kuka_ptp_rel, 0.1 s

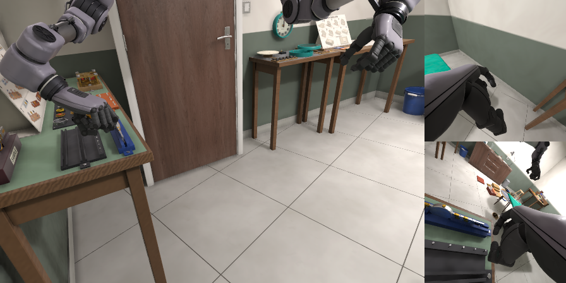R joints 10 42 70 83 -84 -97, 409 -471 924, 7 6 -100, 20 98 7, 5, tips 15 32 109, 22 61 110, 5 43 74, -11 40 66, -27 37 60. L joints 33 0 75 42 -83 -2, 608 106 1056, -28 -57 -77, -93 35 7, 32, tips 15 -14 109, 24 -79 111, 5 -43 74, -11 -40 66, -27 -38 59. Torso joints 633. Base. Camera 1064 -370 1197, -85 26 -47, 32 94 -6

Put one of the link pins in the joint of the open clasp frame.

R: PTP_REL {A1 0.14, A2 0.00, A3 -0.50, A4 -0.01, A5 -0.04, A6 -0.40}
R: GRIP(9.3)
R: SET_thumb({thumb_x -0.8, thumb_y 3.7, thumb_z 0.0})
R: SET_middle({middle_x 0.0, middle_y 1.0, middle_z 1.0})
R: SET_little({little_x 0.0, little_y 1.0, little_z 1.0})
L: PTP_REL {A1 -0.04, A2 -0.01, A3 0.05, A4 -0.01, A5 -0.01, A6 0.01}
L: GRIP(32.4)
